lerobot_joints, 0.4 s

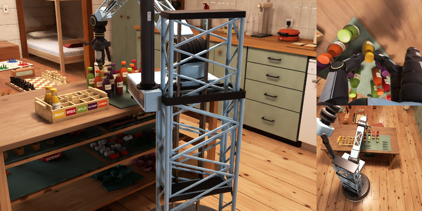R joints -11 53 11 70 -14 55 47, 879 243 966, 7 -2 -100, 93 -36 8, 22, tips 0 -24 175, 30 109 169, 0 22 177, -30 110 168. Torso joints 543. Base. Camera -1354 562 1464, 90 -28 -33, -30 -96 0
{"j1.pos": -11.5, "j2.pos": 53.1, "j3.pos": 10.8, "j4.pos": 69.5, "j5.pos": -13.8, "j6.pos": 54.9, "j7.pos": 46.8, "grip.pos": 14, "thumb_x.pos": 0.0, "thumb_y.pos": -23.8, "thumb_z.pos": 175.1, "index_x.pos": 30.3, "index_y.pos": 109.2, "index_z.pos": 169.5, "middle_x.pos": 0.0, "middle_y.pos": 21.6, "middle_z.pos": 177.4, "ring_x.pos": -30.3, "ring_y.pos": 109.7, "ring_z.pos": 167.6, "t1.pos": 542.5, "forward.pos": 0.0, "left.pos": 0.0, "turn_left.pos": 0.0}

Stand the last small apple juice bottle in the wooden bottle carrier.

{"j1.pos": -11.6, "j2.pos": 50.7, "j3.pos": 11.0, "j4.pos": 69.3, "j5.pos": -13.2, "j6.pos": 57.5, "j7.pos": 46.5, "grip.pos": 5, "thumb_x.pos": 0.0, "thumb_y.pos": -8.8, "thumb_z.pos": 170.1, "index_x.pos": 30.3, "index_y.pos": 108.1, "index_z.pos": 170.2, "middle_x.pos": 0.0, "middle_y.pos": -0.5, "middle_z.pos": 169.6, "ring_x.pos": -30.3, "ring_y.pos": 97.3, "ring_z.pos": 174.5, "t1.pos": 542.8, "forward.pos": 0.1, "left.pos": 0.0, "turn_left.pos": 0.0}
